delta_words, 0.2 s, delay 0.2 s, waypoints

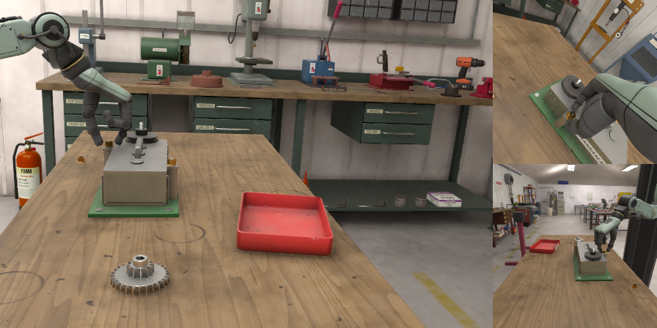R -299 259 1111, -1 100 0, 89 0 47, 13, tips 19 34 148, 20 78 150, 8 52 87, -13 48 79. Base. Camera 364, 1 26 96, 100 -6 0

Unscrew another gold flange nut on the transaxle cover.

R left 1 tipnear 1 cw 26 open 1t500500500i500500500m500500502r500500499 B500500500
